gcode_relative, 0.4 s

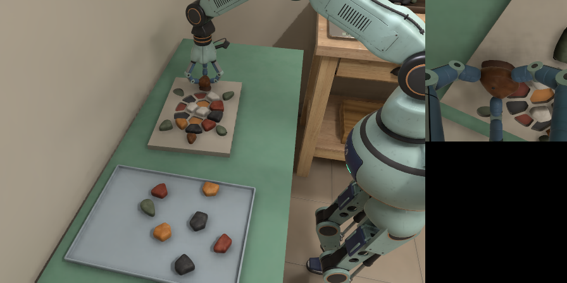R 568 -297 45, -2 0 -100, -9 100 0, 45, tips 0 -30 133, 26 15 133, -27 16 133. Base. Camera 418 768 765, 9 -72 -69, -99 -10 -1

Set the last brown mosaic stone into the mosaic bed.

G91 G1 X-0.3 Y-0.1 Z-17.4 A0.0 B0.0 C0.0 S30.5
M100 (base) 0.0 -0.3 0.0
